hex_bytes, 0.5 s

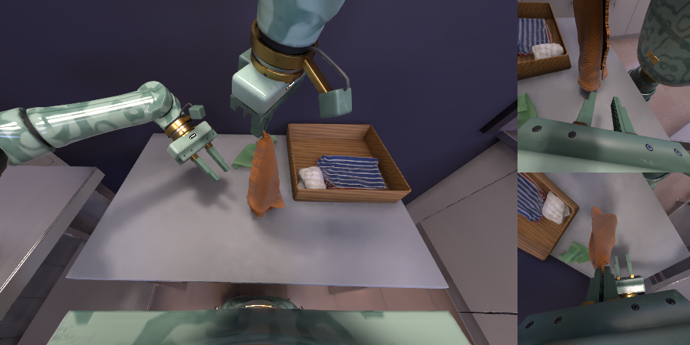R 1 194 253, -18 95 25, -59 10 -80, 3. L -102 354 278, 61 67 -42, -56 -1 -83, 28. Base. Head 0 52. Camera 1338, 0 79 62, 100 0 0

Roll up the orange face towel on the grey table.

800800800800800800FDF7FC802807800800800BE4800800800800800
